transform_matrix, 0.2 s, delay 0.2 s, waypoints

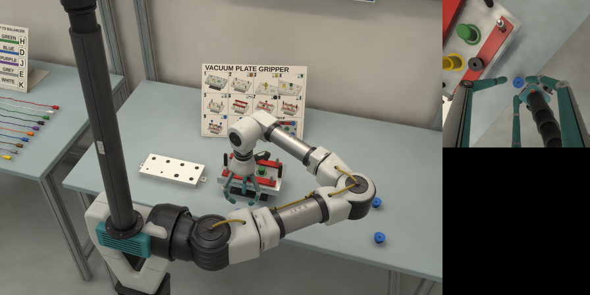R 409 -180 90, 0 0 -100, -99 -14 0, 48, tips 0 -31 199, 27 15 199, -26 16 199. Base. Camera -538 -441 1246, 69 24 -68, 31 -95 -2
matrix: 0.145 -0.989 -0.001 0.409 -0.989 -0.145 -0.002 -0.180 0.002 0.002 -1.000 0.090; gripper: 0.048; thumb: 0.000 -0.031 0.199; index: 0.027 0.015 0.199; middle: -0.026 0.016 0.199
base: 0.000 0.000 0.000

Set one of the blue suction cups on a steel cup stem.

matrix: 0.154 -0.988 -0.003 0.396 -0.988 -0.154 0.002 -0.172 -0.002 0.003 -1.000 0.058; gripper: 0.049; middle: -0.027 0.016 0.199
